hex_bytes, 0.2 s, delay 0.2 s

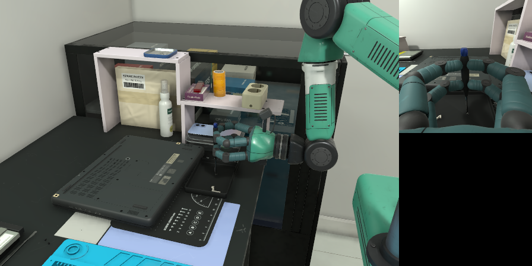R 33 387 763, -96 0 27, 27 0 96, 5, tips 18 -11 130, 18 10 130, -18 11 130, -18 -11 129. Camera 1280, 0 44 90, 100 0 0

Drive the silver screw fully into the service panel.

800800800800800800FFF800800800800800800800800800800800800
